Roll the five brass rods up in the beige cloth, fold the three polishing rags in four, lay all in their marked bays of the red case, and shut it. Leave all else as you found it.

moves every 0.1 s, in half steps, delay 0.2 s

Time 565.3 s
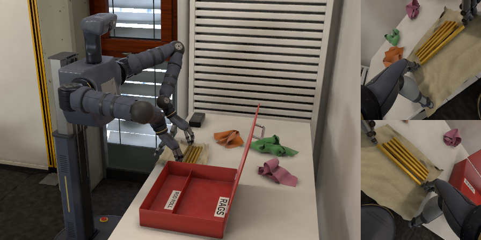C522 R484728693475597500595524482096t515488623i521606624m504606625r487607621l472604602e462643624 L499731748497600506408495538096t515512623i521394624m504393625r487393622l472396602e494625810

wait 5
L499500498
R500500504 L497500495e509494483
R501500506 L498502492e515488473
R502500508 L500502491e514490471
R502500508 L500500493e510492478
R501500506 L499500494e508492486
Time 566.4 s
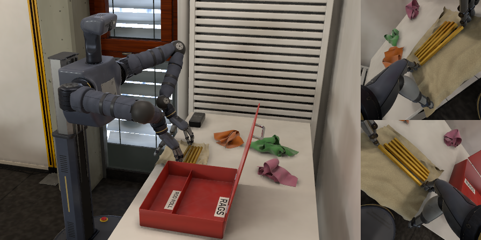C522 R484728694475597500595525482096t515488623i521606624m504606625r487607621l472604602e462643624 L498731747497600506408495538096t515512623i521394624m504393625r487393622l472396602e495624807

Le504498491
Li502500500
hold
Li503499500
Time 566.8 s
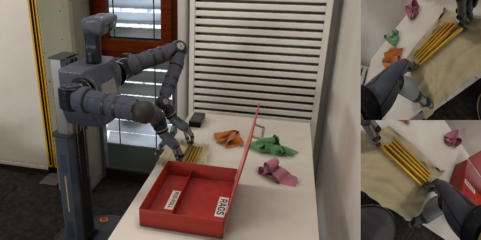C522 R484728695475597500595524482096t515488623i520606624m504606625r487607621l472604602e463644625 L498731746497600506408495538096t515512623i519395624m504393625r487393622l472396602e497622803

Lm500501500
Ri502501500 Li504499500
hold
Ri503501500 Li504499500
hold
